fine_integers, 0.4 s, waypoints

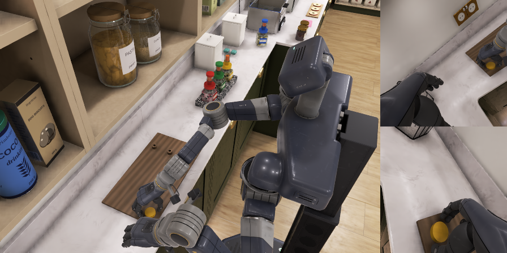R 450 265 27, 0 0 -100, 76 65 0, 52, tips 15 13 124, 24 80 125, 6 81 125, -10 40 66, -21 39 60. L 299 458 259, 0 0 -100, -100 0 0, 96, tips 15 12 123, 21 -106 124, 4 -106 125, -13 -107 122, -28 -104 102. Base. Camera 37 760 1047, 32 -66 -68, -90 -44 0
44993,26486,2743,-13114,-28548,15,5214,1503,1334,12417,2370,8029,12531,625,8069,12534,-963,4005,6619,-2115,3887,5980,29911,45796,25881,22194,-22193,-25,9600,1508,1200,12309,2108,-10566,12423,400,-10620,12530,-1252,-10690,12154,-2812,-10437,10222,0,0,0

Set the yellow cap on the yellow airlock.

45027,26500,2530,-13120,-28554,-7,3635,1511,2148,12421,2369,7155,12534,621,7193,12532,-964,4005,6630,-2064,3898,5945,29901,45806,25876,22199,-22198,-42,9600,1508,1199,12309,2108,-10566,12423,400,-10620,12530,-1252,-10691,12154,-2812,-10437,10222,-4,-1,0
